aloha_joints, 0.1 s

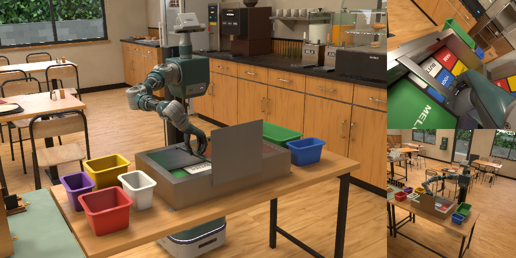R joints 78 53 -75 57 115 -87 -90, 592 -332 136, 5 -4 -100, -2 100 -4, 17, tips 15 33 123, 20 66 125, 4 65 125, -13 63 123, -28 62 109. Torso joints 640. Base. Camera 1933 -1220 756, -79 53 -31, 56 83 -4
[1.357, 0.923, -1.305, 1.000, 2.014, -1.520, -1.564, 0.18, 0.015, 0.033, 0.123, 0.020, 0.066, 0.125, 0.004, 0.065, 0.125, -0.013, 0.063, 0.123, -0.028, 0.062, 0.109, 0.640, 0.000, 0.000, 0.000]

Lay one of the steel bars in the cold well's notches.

[1.348, 0.929, -1.301, 0.990, 2.014, -1.521, -1.584, 0.03, 0.015, 0.045, 0.119, 0.020, 0.059, 0.123, 0.004, 0.061, 0.124, -0.013, 0.062, 0.122, -0.028, 0.062, 0.110, 0.640, 0.000, 0.000, 0.000]
